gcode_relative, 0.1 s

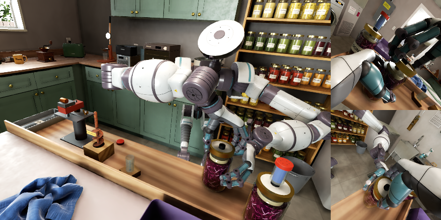R 712 -42 179, 0 1 -100, -16 99 1, 82, tips 22 7 154, 30 109 155, 6 109 154. L 716 -35 86, 16 -94 -30, -99 -16 0, 103, tips 22 4 153, 30 -119 154, 6 -119 154. Camera 1233 -229 532, -91 -4 -41, -7 100 7

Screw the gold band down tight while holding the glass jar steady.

T1 G91 G1 X0.1 Y0.3 Z-0.1 A0.0 B0.0 C-4.1 S66.3
T1 M100 (thumb) 0.5 4.5 -1.0
T1 M100 (index) 0.0 -3.0 -0.5
T1 M100 (middle) 0.0 -1.5 -0.5
T2 G91 G1 X0.0 Y-0.1 Z0.0 A0.0 B0.0 C0.0 S91.0
T2 M100 (thumb) 0.0 -1.5 0.0
T2 M100 (index) 0.0 1.0 0.0
